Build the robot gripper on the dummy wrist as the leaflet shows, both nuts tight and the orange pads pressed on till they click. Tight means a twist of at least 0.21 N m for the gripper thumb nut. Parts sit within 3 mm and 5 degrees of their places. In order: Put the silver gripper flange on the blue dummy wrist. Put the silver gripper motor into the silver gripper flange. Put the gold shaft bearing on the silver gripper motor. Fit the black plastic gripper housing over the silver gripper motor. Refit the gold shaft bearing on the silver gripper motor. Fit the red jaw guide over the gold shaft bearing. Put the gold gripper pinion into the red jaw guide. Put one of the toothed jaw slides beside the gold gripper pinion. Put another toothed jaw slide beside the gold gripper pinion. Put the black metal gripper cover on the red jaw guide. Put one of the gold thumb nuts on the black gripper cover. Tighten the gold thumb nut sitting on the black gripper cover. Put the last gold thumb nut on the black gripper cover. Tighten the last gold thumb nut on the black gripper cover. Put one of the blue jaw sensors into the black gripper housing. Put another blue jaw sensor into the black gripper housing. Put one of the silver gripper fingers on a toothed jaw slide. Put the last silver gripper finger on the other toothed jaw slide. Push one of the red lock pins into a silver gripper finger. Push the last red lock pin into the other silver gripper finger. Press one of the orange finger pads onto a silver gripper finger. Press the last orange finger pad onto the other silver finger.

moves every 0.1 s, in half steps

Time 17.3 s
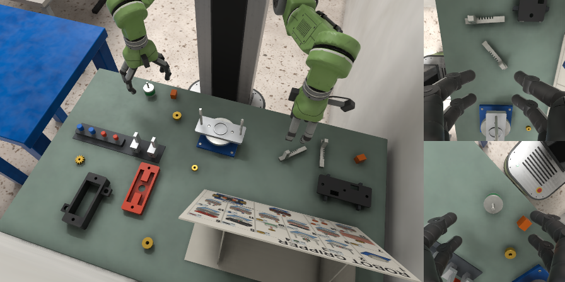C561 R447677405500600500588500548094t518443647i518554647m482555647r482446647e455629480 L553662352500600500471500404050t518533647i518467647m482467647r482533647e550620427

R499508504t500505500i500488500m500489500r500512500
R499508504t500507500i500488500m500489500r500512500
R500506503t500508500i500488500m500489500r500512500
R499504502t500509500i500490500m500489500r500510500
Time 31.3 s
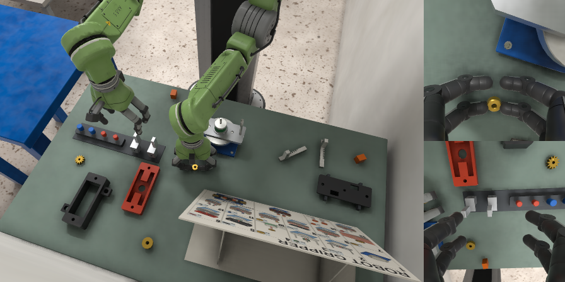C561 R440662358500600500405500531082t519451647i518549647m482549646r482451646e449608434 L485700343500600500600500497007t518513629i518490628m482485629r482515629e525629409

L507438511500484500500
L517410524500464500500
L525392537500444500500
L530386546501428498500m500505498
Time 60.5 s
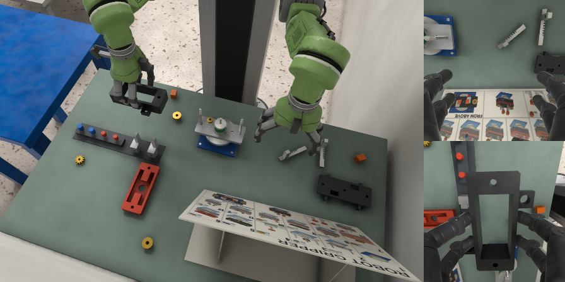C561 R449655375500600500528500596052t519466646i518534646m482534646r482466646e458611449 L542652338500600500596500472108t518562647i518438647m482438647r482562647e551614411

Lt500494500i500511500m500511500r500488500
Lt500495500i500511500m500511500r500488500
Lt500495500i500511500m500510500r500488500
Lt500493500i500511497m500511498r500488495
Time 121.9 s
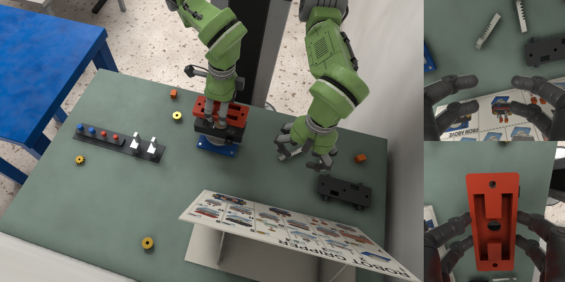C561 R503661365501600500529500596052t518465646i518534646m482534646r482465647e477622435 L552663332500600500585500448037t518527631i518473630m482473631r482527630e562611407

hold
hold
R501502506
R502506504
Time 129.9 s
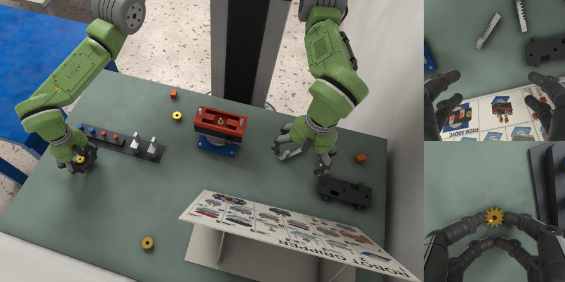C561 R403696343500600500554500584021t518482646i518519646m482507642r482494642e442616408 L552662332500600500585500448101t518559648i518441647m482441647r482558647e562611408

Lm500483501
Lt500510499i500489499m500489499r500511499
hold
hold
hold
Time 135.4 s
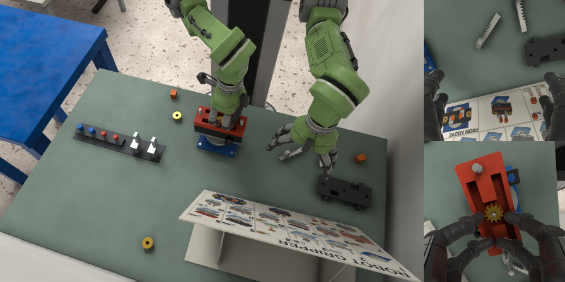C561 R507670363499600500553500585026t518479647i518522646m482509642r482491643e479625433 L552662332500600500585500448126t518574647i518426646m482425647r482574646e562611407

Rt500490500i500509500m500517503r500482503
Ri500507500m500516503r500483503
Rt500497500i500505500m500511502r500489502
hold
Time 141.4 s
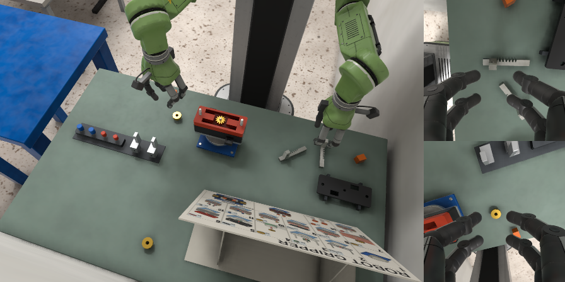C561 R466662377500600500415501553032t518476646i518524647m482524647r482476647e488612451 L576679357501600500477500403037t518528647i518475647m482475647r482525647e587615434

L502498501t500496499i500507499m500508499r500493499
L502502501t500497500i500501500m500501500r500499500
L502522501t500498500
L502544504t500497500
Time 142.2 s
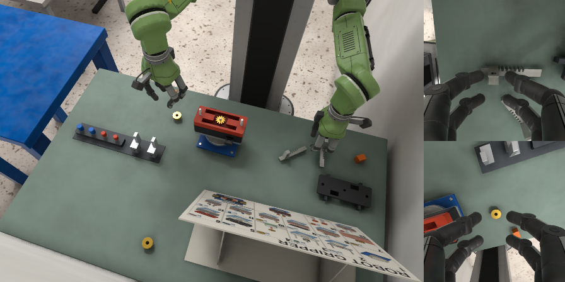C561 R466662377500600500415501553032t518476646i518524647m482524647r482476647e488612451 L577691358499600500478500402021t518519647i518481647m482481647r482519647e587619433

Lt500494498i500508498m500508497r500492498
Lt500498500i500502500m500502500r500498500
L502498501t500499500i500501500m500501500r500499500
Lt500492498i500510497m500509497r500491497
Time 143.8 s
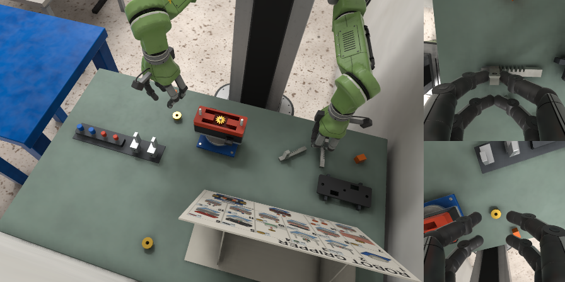C561 R466662377500600500415501553032t518476646i518524647m482524647r482476647e488612451 L577690358499600500478500402009t518512646i518487646m482494644r482506644e587619434

L481444505500514503500i500510496
L457424510502532507500
L437412512505546509500
L425404512509554512500
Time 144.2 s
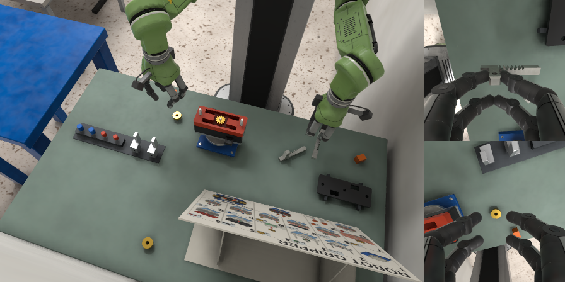C561 R466662378500600500415501553032t518476646i518524647m482524647r482476647e488612451 L569675359495600502458500409009t518513647i518487646m482494644r482506644e587613434

L415404515510562513500e486466466
L406414516512568514500e479472456
L396430516515574514500
L385452517519582512500e453464430
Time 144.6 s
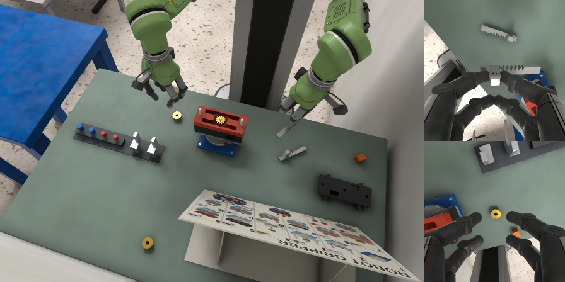C561 R466662377500600500416500553032t518476646i518524647m482524647r482476647e488611451 L548657362490599514419500441009t518513647i518487646m482494644r482506644e582606425

L378472519523586510500
L376488520522586507500
L380500521522584504500
L388512520519578502500
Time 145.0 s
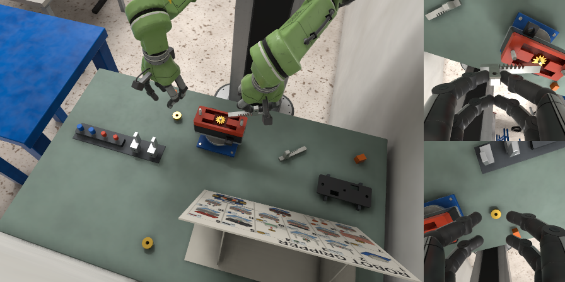C561 R466662377500600500415500553032t518476646i518524647m482524647r482476647e488611451 L522654366503594534400502502009t518513647i518487646m482494644r482506644e566596408

L418522514513556503500
L461532510506528502500
L492528507
L503514502
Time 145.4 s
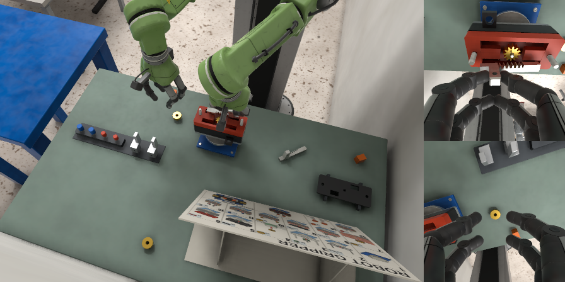C561 R465663377501600500415501553032t518476646i518524647m482524647r482476647e488611451 L511660368513591539404501529009t518513647i518487646m482494644r482506644e555595402

L504502501
hold
hold
hold
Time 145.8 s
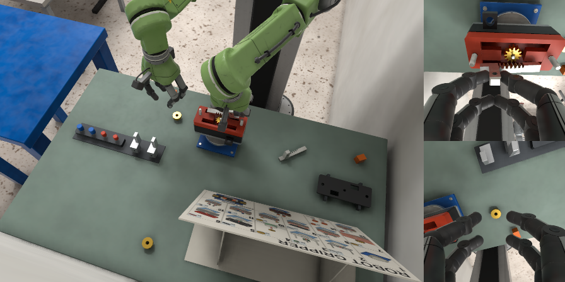C561 R466662378500600500415501553032t518476646i518524647m482524647r482476647e488611451 L511661368512592538404500529009t518513647i518487646m482494644r482506644e555595402

L500498503
hold
L502498501506500502500
L501498498513502503500
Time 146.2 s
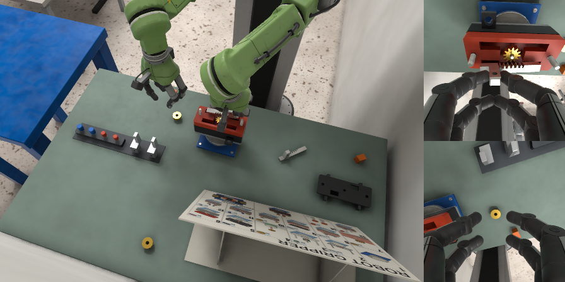C561 R466662378500600500415501553032t518476646i518524647m482524647r482476647e488611451 L511661368511591540404499529009t518513647i518487646m482494644r482506644e555595401

L501498498516502502500e487494472
L500498497516502502500
L498498499516502502500
L500496500514502501500
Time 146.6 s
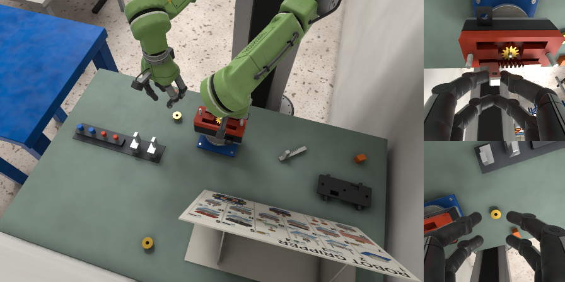C561 R466662377500600500415501553032t518476646i518524647m482524647r482476647e488612451 L511661368511585551405494530009t518513647i518487646m482494644r482506644e552593395

hold
hold
hold
hold
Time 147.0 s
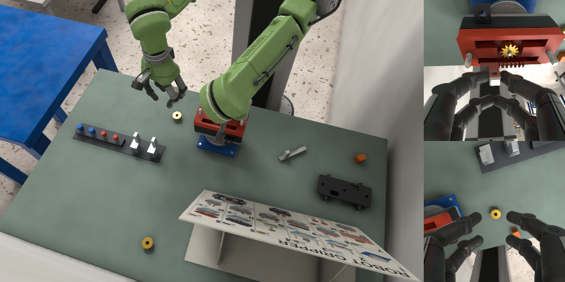C561 R466662378500600500415501553032t518476646i518524647m482524647r482476647e488612451 L511661368511584554405493530009t518513647i518487646m482494644r482506644e551592394

hold
L502502501
L502504501
L502506501
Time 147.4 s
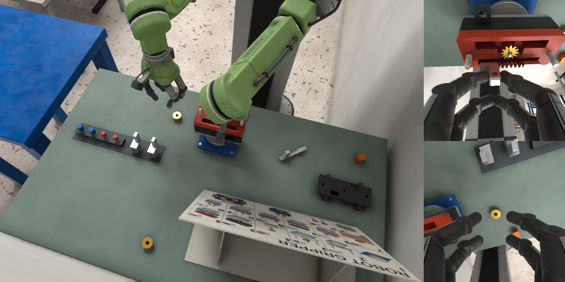C561 R466662377500600500415501553032t518476646i518524647m482524647r482476647e488612451 L511661368511584553405493530009t518513647i518487646m482494644r482506644e551593394

L502506501
L503506502499500502500
L503504502495500504500
L504502505484500505500
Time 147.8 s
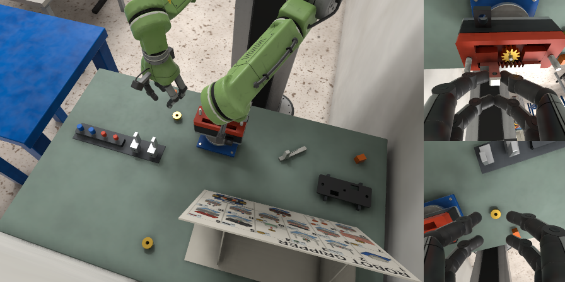C561 R466662377501600500415501553032t518476646i518524647m482524647r482476647e488612451 L511663368510586551405493530009t519512647i518487646m482494644r482506644e553596397

L504502508474500508500
L504502511470500509500
L504500511470500509500
L506500512470500509500
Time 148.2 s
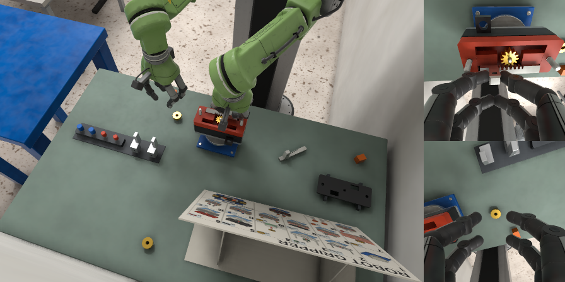C561 R466662378501600500415501553032t518476646i518524647m482524647r482476647e488612451 L511664369505595532405494532009t518513647i518487646m482494644r482506644e559602407

L506504512470500509500
L505504514473500509500
L503504512477500507500
L504506508484500505500
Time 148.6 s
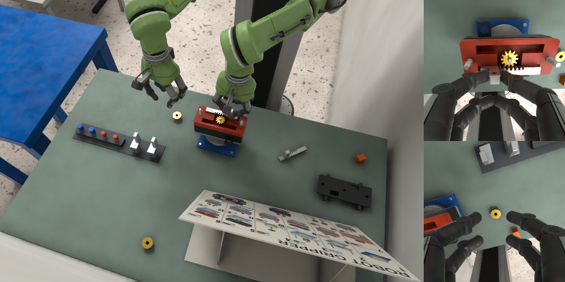C561 R466662378501600500415501553032t518476646i518524647m482524647r482476647e488612451 L512665371498599512406495533009t518512647i518487646m482494644r482506644e567609418

L504506505
L502506504500502500500
L502508504504502498500
L500508503507500498500
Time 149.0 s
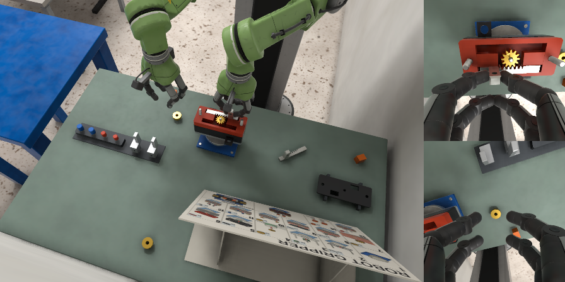C561 R466662377500600500415501553032t518476646i518524647m482524647r482476647e488612451 L512667371498599510406495533009t518513647i518487646m482494644r482506644e568610419

L502506501506500499500
L502502501503500500500
hold
hold
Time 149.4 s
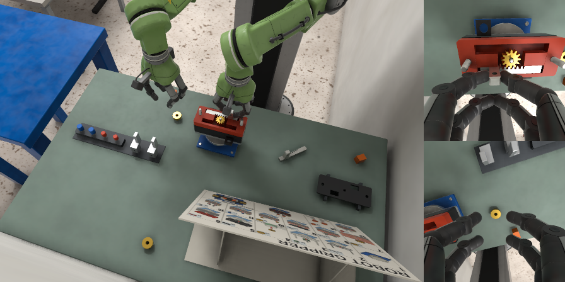C561 R466662378500600500415501553032t518476646i518524647m482524647r482476647e488612451 L512668372499599513406495533009t518512647i518487646m482494644r482506644e567610418

hold
Lt500496498i500505498m500502499r500498499
L502498501t500500501i500501500m500501500r500499500
Lt500501500i500499500m500499500r500501500
Lt500502500i500498500m500498500r500502500
Lt500502499i500498500m500497500r500503500
Lt500503500i500497500m500497500r500503500
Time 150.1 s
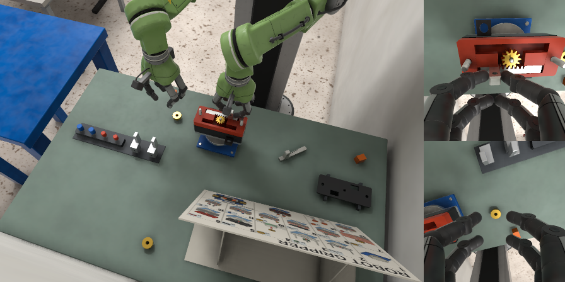C561 R466662378500600500415501553032t518476646i518524647m482524647r482476647e488612451 L512668372499599513406495533014t518515647i518485647m482491644r482509644e567610418

Lt500507500i500493500m500490501r500510501
L502496501t500506500i500494500m500489502r500510502
L502486501r500509502
L502474501m500494501r500506501
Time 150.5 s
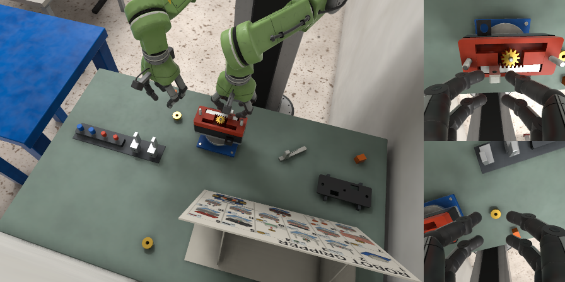C561 R466662377500600500415501553032t518476646i518524647m482524647r482476647e488612451 L512666371499599513406495533027t518522647i518479647m482481646r482519646e567609418

L500470503
L503472502t500502500i500498500m500496500r500504500
L503484502t500508500i500492500m500491500r500509500
L502494501t500513500i500487500m500486500r500514500
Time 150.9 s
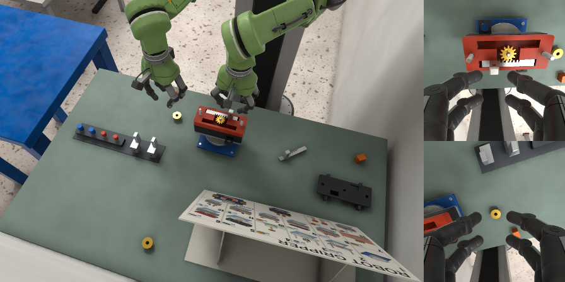C561 R466662378500600500415501553032t518476646i518524647m482524647r482476647e488612451 L512661372499599513406495533035t518526647i518475647m482475646r482525646e567607418

Lt500517500i500483500m500483500r500517500
Lt500517500i500482500m500482500r500519500
Lt500515500i500484500m500484500r500516500
Li500489500
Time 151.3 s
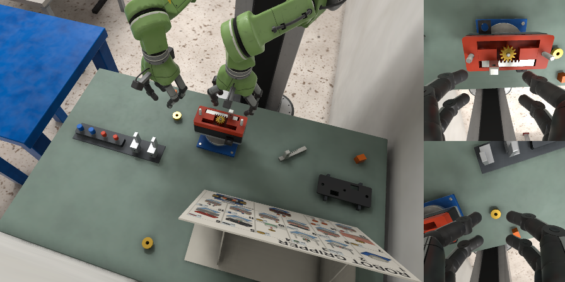C561 R466662377500600500415501553032t518476646i518524647m482524647r482476647e488612451 L512661371499599513406495533075t518546647i518455647m482455646r482545647e567607418

hold
hold
hold
R504498501 L504500501500498500500
R524492496500492500500 L517500491500490500500
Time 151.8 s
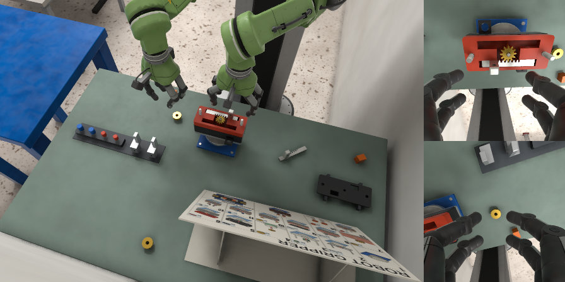C561 R466662377500600500415501553032t518476646i518524647m482524647r482476647e488612451 L512661371499599513406495532081t518549647i518451647m482452646r482548646e567607418

R547484488500484500500 L537498478500480500500
R577476476500476500500 L562498462497466500500
R603472466500466500500 L583498448496456499500
R619474464500460500500 L598498439496448499500
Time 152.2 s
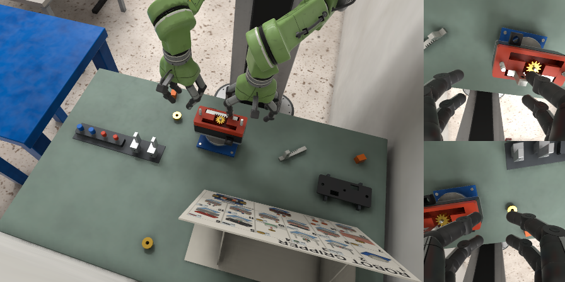C561 R481658372500600500407500537032t518476646i518524647m482524647r482476647e491609448 L525661363496599511401495509081t518549647i518451647m482452646r482548646e573608418

R626478462500458500500 L603500436495444496500
R628486460500456497500 L603500436495442496500
R626496462500456497500 L602500435495442496500
R625512460498458499500 L602506435496442495500
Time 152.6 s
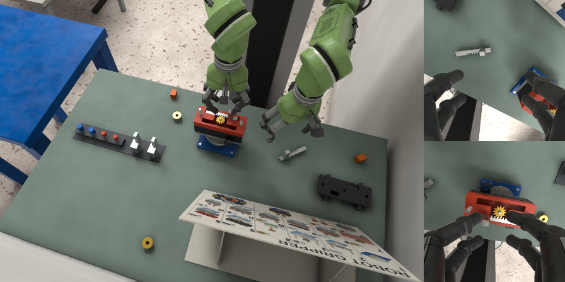C561 R509655364500600501400500505032t518476646i518524647m482524647r482476647e498606439 L547661349494600506406496466081t518549647i518451647m482452646r482548646e579610416

R624530462498458499500 L602512435495442494500
R615550466500460497500 L600520436495444494500
R607566467500464497500 L598528437496446495500
R595574470497468498500 L596538438498446493500
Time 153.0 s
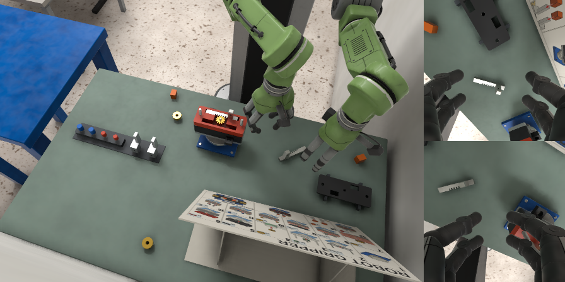C561 R538668355499600502404499472032t518476646i518524647m482524647r482476647e512607425 L573667333496600501433498426081t518549647i518451647m482452646r482548646e585613407

R580574476497472498500 L594544439498446493500
R556558483498480496500 L584542444496452495500
R536538490498488496500 L572536453496458495500
R515518497497494498500 L554526466498468496500
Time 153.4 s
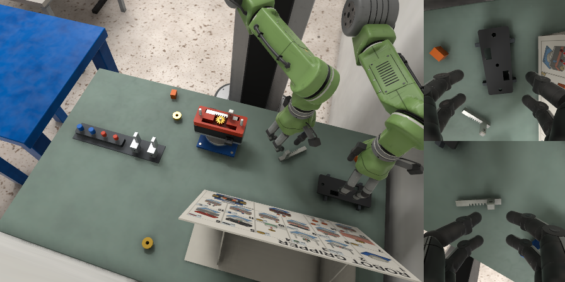C561 R549679351499600502409500459032t518476646i518524647m482524647r482476647e517607420 L590676322499600501460500408081t518549647i518451647m482452646r482548646e589614399

R502504501 L534516479498478496500
L515506491
L503500500498498499500
L499498502
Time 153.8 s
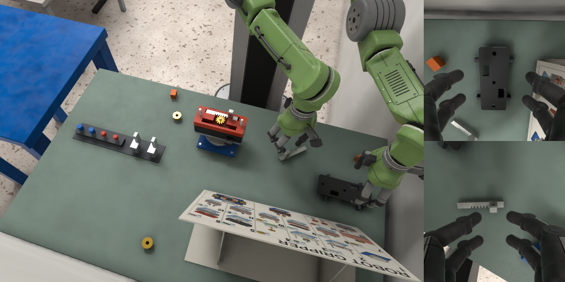C561 R550679351500600501409500459032t518476646i518524647m482524647r482476647e517608420 L595678319500600500469500405081t518549647i518451647m482452646r482548646e590614396

hold
hold
hold
L498498503
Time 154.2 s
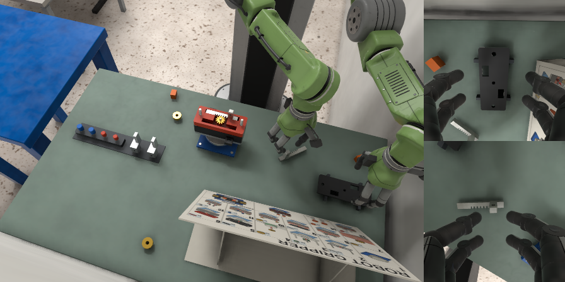C561 R550679351500600501409500459032t518476646i518524647m482524647r482476647e517608420 L595678319500600500469500405081t518549647i518451647m482452646r482548646e590614396

L495498504
hold
hold
hold
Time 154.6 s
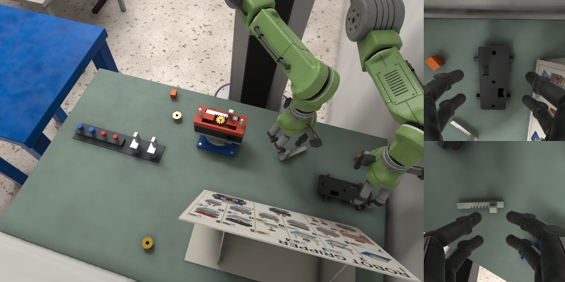C561 R550679351500600501409500459032t518476646i518524647m482524647r482476647e517608420 L594678319500600500469500405081t518549647i518451647m482452646r482548646e590614396

R501522506e500496497 Le500508497
R501546508498500499500
R499552507
R499544504497498500500t500502500i500497500m500497500r500503500
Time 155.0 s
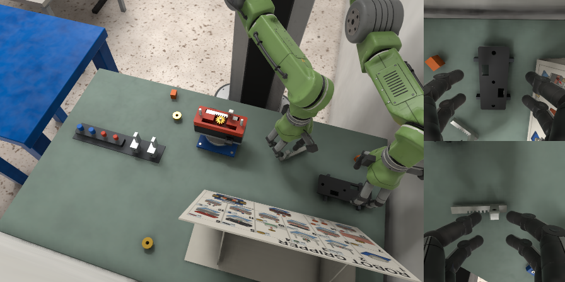C561 R550689352500600500409500459032t518476646i518524647m482524647r482476647e517609420 L594678319500600500469500405081t518549647i518451647m482452646r482548646e590615396

R499528504t500507500i500491500m500491500r500508500
R499510504t500511500i500488500m500488500r500512500
Rt500511500i500493500m500490500r500511500
Rt500505498i500492497m500492497r500508497
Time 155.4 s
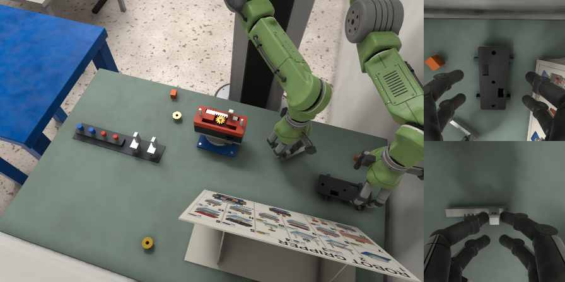C561 R550691352500600500409500458012t518487646i518515647m482513647r482487647e517610420 L594678319500600500469500405081t518549647i518451647m482452646r482548646e590615396

Rt500511495i500481492m500482492r500518492
Rt500511495i500480491m500482492r500517492
Rt500514494i500479490m500483492r500516492
R499498502t500516493i500478489m500484492r500516492
R499494502i500478490m500485492r500515492
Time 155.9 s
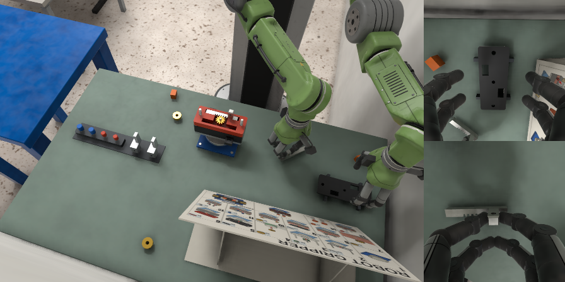C561 R550692352500600500409500458008t518487645i518512646m482505643r482494643e517610420 L594678319500600500469500405081t518549647i518451647m482452646r482548646e590615396

R498478503t500515494i500479491m500486493r500515493
R494460505498502499500t500514494r500514493
R479438511497508498500i500480491m500487494r500513494
R463416515494514498500t500512494i500481491m500488494r500512494
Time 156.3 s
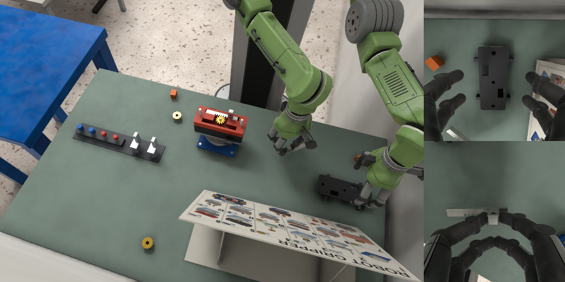C561 R548683353501600498408500460008t518487646i518512646m482505643r482494643e515610424 L594678319500600500469500405081t518549647i518451647m482452646r482548646e590615396

R452402519491518498500t500512495i500483492m500489495r500511495
R447396522490520497500t500511495i500484493m500490495r500510495
R443394524490522497500
R438398525490524497500i500485494m500491496r500509496
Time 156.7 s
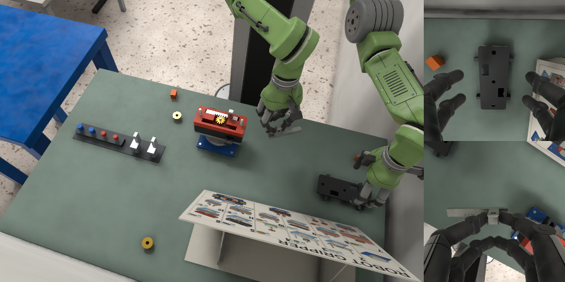C561 R537661357503599489403500474009t518487646i518512646m482505644r482494643e507609435 L594678319500600500469500405081t518549647i518451647m482452646r482548646e590615396

R427412529487530497500
R412430535483536499500t500511495
R398454540479540501500
R390480544478544503500
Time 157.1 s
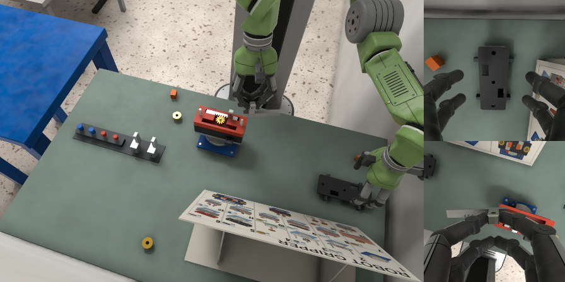C561 R519646363501597474400500500009t518487646i518512646m482506644r482494644e499610450 L594678319500600500469500405081t518549647i518451647m482452646r482548646e590615396

R391512542479544504500t500510496i500486494m500492496r500508496
R402542538481540505500
R438568525488526506500
R473582512495512504500
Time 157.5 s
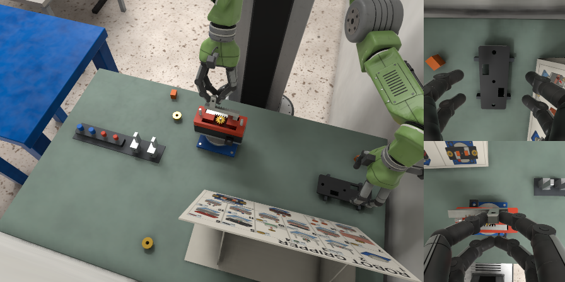C561 R499653370490592463404500527009t518487646i518512646m482506644r482494644e494617466 L594678319500600500469500405081t518549647i518451647m482452646r482548646e590615396

R492570504
R498546503
R500522503
L500496503
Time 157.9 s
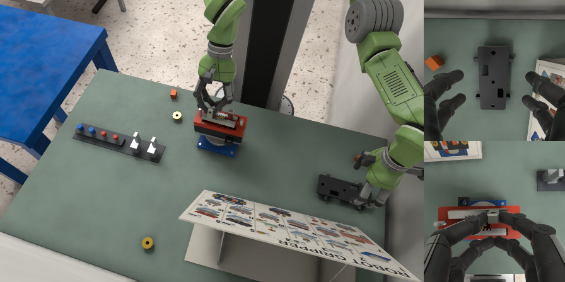C561 R498664370489592463404500528009t518487646i518512646m482506644r482494644e493620469 L594678319500600500469500405081t518549647i518451647m482452646r482548646e590615396

hold
Ri500487495m500493497r500507497
hold
hold
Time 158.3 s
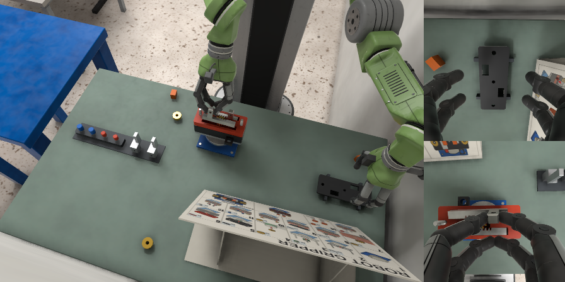C561 R498664370489592462404500528009t518487646i518512646m482506644r482494644e493621469 L594678319500600500469500405081t518549647i518451647m482452646r482548646e590615396

R499502504493500499500
R501504506487502500500
R501504506484502501500
R502504504483502499500t500509496
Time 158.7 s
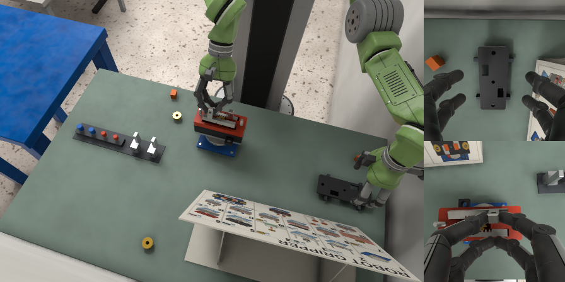C561 R498665370488589456404502529009t518487646i518512646m482506644r482494644e493622473 L594678319500600500469500405081t518549647i518451647m482452646r482548646e590615396

R502506507483502499500i500488495
R502504504487500500500
R500500503493500499500
hold
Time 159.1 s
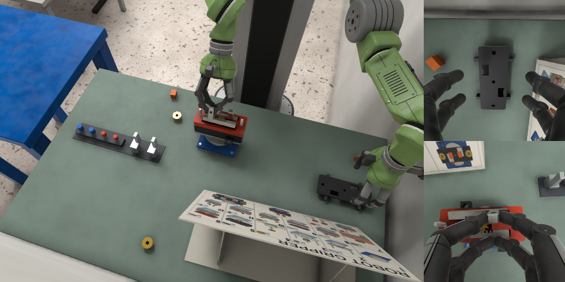C561 R498666370488585448405505530009t518487646i518512646m482506644r482494644e492623478 L594678319500600500469500405081t518549647i518451647m482452646r482548646e590615396

hold
hold
R500500503
R500504503
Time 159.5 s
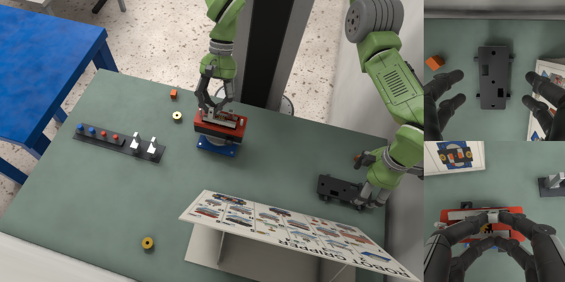C561 R498666370488585448405505530009t518487646i518512646m482506644r482494644e492623479 L594678319500600500469500405081t518549647i518451647m482452646r482548646e590615396

R500508503
R500508503
R499506502
R499504502503500500500
